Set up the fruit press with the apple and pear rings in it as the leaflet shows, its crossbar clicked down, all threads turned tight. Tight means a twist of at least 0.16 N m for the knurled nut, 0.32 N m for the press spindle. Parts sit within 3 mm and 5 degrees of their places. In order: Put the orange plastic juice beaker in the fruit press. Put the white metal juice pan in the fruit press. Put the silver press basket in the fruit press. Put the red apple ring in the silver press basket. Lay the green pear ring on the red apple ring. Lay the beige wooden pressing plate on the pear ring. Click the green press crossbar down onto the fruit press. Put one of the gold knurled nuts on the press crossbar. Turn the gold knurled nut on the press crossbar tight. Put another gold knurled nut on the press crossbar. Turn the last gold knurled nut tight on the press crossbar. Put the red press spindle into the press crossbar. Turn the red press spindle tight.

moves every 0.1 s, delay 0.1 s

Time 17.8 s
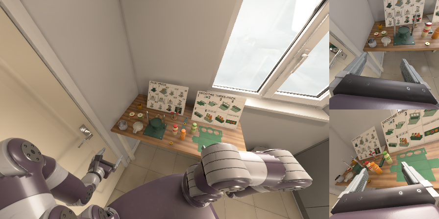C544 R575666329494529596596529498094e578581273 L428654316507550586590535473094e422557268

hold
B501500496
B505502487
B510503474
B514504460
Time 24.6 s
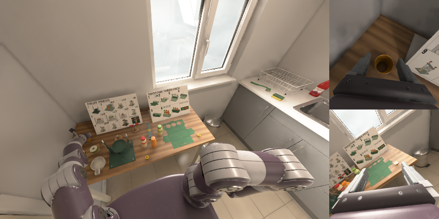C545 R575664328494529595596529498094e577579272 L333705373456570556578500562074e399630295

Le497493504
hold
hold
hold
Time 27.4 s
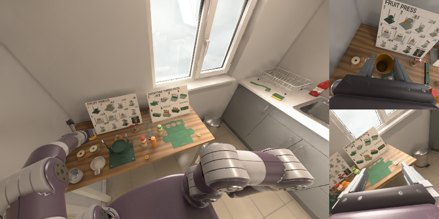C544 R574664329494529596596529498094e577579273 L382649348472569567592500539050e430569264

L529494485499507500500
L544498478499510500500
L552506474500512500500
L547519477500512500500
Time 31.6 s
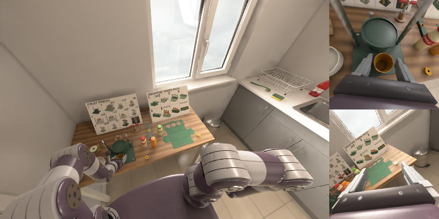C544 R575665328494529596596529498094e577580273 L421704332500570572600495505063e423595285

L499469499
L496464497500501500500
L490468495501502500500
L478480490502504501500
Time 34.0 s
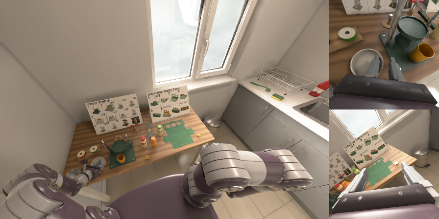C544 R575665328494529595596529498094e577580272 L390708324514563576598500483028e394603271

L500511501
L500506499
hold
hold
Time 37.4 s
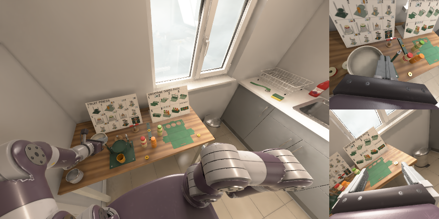C544 R575665329494529596596529498094e577580273 L413653340513564576599500483004e425557267

Re500500500 L536517524e514514519
L522532515
L511546507
L503557501
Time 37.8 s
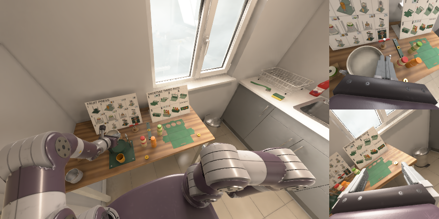C544 R574664328494529595596529497094e577578273 L426661349514563576598500483004e430561275

L500560499
L499550498
L499535497
L500518497
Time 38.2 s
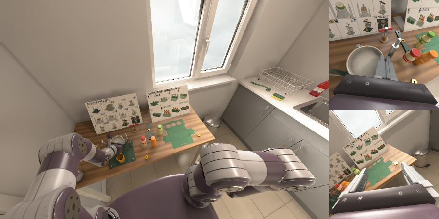C545 R575664328494529595596529498094e577578272 L427683350514563576598499482004e427580286

hold
hold
hold
hold
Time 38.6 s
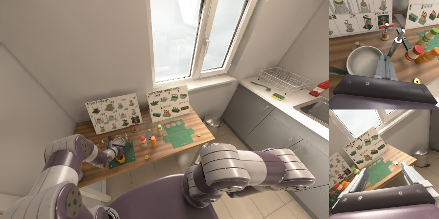C544 R575664328494529595596529498094e577578272 L427686349513563576599500483004e426584287

hold
L499500499
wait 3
L498504503499498500500
L496508505499497499500
L497508504499498499500
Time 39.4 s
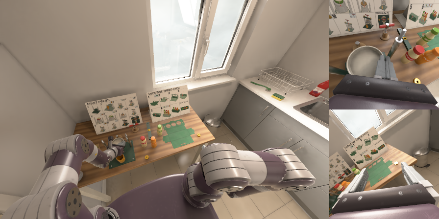C544 R575664329494529596596529498094e577578273 L426687350513564576599499484004e426584288

L498505501
L499504500
L500504499
L500504499
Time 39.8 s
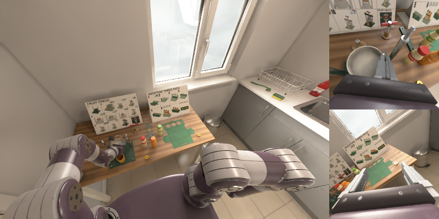C545 R575664328494529595596529498094e577578272 L425691351512564576599498485004e426587290

L500503499
hold
hold
L499501499500500500512
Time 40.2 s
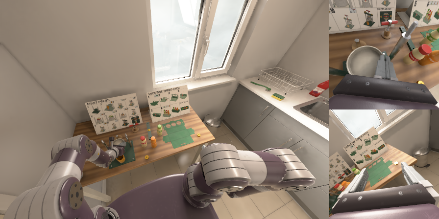C544 R575664328494529595596529498094e577578272 L426692351512564576599499485004e425588290

hold
hold
hold
L500496499
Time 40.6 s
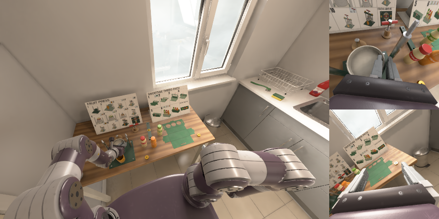C544 R575664328494529595596529498094e577578272 L425692351512564576599499485016e425589290

L500482499
L500466499
L500451500
L500445500
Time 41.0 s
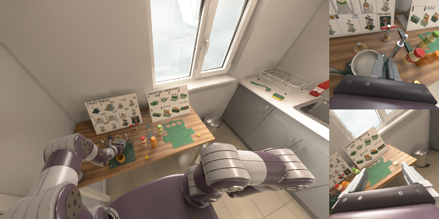C545 R575664328494529595596529498094e577578272 L426683351512564576599499486016e426583287

L500462500
L500485500
hold
hold
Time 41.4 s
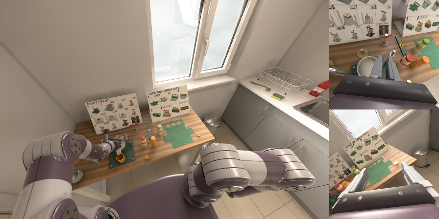C544 R574664329493529596596529498094e577578273 L426670351512564576599499486016e429570282

hold
hold
L498478498500499500540
L494460496500499500540
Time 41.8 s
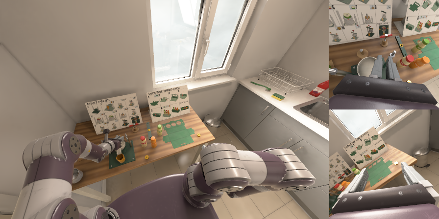C544 R575664328494529595596529498094e577578272 L426670351512564576599498486018e429570281

L485462490500498500540
L475477483500496500538
L461489475501492499500
L451496468501490500500
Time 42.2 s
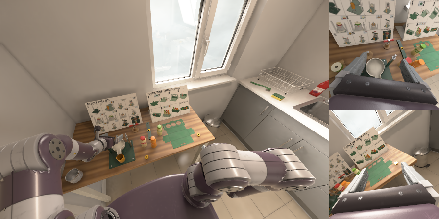C544 R574664329493529596596529498094e577578273 L418657346508564577600499490094e429560273

L447505464501489500500
L447513464501489501500
L447520465501488501500
L448522465501488501500
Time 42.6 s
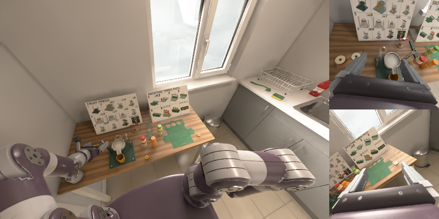C544 R575664329493529596596529498094e577578273 L397659332497562579600499505094e421560267

L449523465501487501500
L449524465501488501500
L449525465501488501500
L449525465500488501500
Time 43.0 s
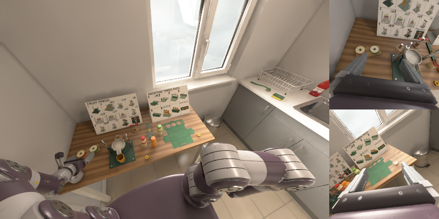C544 R575664329493529596596529498094e577578273 L376669318484560578598499521094e408569262

L450527465500489501500
L453528467500490501500
L464532474500492501500
L476534482500494501500
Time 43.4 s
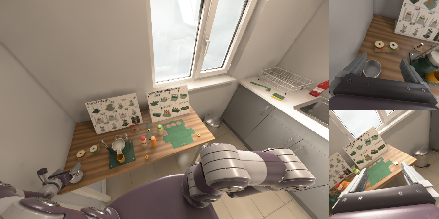C544 R575664329493529596596529498094e578578273 L356680305473559576594499535094e396580256

L488533490
L496528496
L500517499
hold
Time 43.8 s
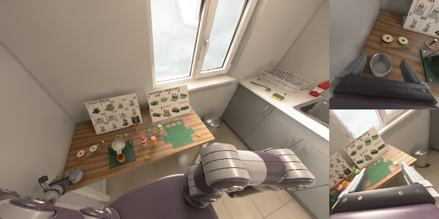C544 R575664329493529596596529498094e578578273 L352693301470559575593499538094e389593253

hold
hold
hold
hold
hold
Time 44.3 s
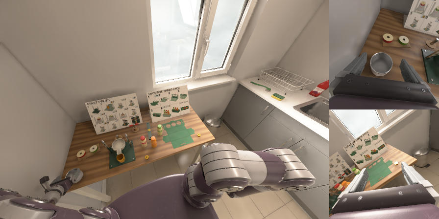C544 R575664329494529596596529498094e578578273 L352694301469559575592500538094e389594254

hold
L497504506
L494510511500500501500
L494518511
L496523506
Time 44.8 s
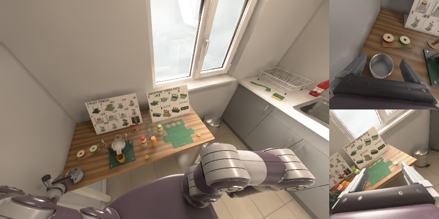C544 R575664329494529596596529498094e577578273 L350697304469559575593500538094e388596255

L499522502
L500517500
L501509500
hold
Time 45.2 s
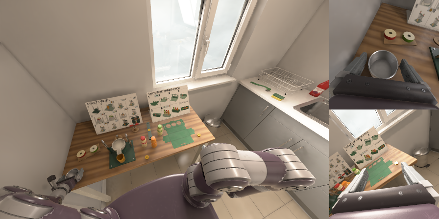C544 R575664329494529596596529498094e578578273 L349705305469559575593500538094e386605257

hold
hold
L500499500500500500475
hold
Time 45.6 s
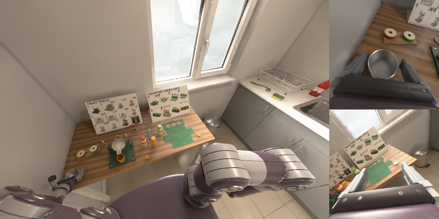C544 R575664329494529596596529498094e578578273 L349705305469559575592500538094e386606257

hold
hold
hold
L501500500500500500493
L501500500500500500504
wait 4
L500483500
L500466500
